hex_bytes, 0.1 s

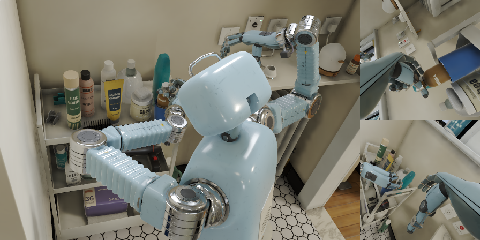R 300 689 1028, 0 100 0, -81 0 59, 108, tips 16 23 126, 25 155 127, 7 155 127, -11 156 122, -28 156 103. L 73 845 1042, -72 16 67, -68 3 -73, 52, tips 16 -55 128, 25 -123 127, 7 -123 128, -9 -63 71, -21 -61 60. Camera 1749, 10 69 72, 99 -14 0

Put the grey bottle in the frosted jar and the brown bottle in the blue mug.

8008008008008008000008008008008008008008008008008008008008008008007A28047DC8047FE7EC85180080080080080080080080080080080080080280180C
